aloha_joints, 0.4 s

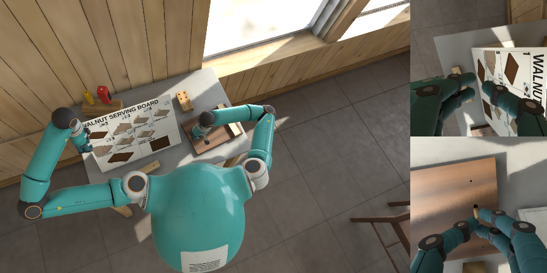R joints 93 49 -57 133 79 -99 -5, 370 -61 70, 9 8 -99, -25 97 5, 0, tips 0 -8 146, 12 8 148, -12 3 145. L joints 115 127 -51 123 -52 112 37, 282 408 317, 1 0 -100, 100 6 1, 8, tips 0 13 145, 12 -12 147, -12 -12 147. Torso joints 373. Base. Camera -142 99 1359, 36 -14 -92, -14 -99 9
[2.006, 2.218, -0.889, 2.143, -0.915, 1.962, 0.646, 0.06, 0.000, 0.013, 0.145, 0.012, -0.012, 0.147, -0.012, -0.012, 0.147, 1.621, 0.861, -0.999, 2.315, 1.371, -1.728, -0.081, 0.00, 0.000, -0.008, 0.146, 0.012, 0.008, 0.148, -0.012, 0.003, 0.145, 0.373, 0.000, 0.000, 0.000]

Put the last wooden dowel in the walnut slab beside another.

[2.006, 2.219, -0.890, 2.142, -0.915, 1.962, 0.645, 0.07, 0.000, 0.013, 0.146, 0.012, -0.012, 0.147, -0.012, -0.012, 0.147, 1.562, 0.895, -0.975, 2.286, 1.386, -1.661, -0.150, 0.00, 0.000, -0.004, 0.144, 0.012, 0.000, 0.144, -0.012, 0.002, 0.145, 0.373, 0.000, 0.000, 0.000]
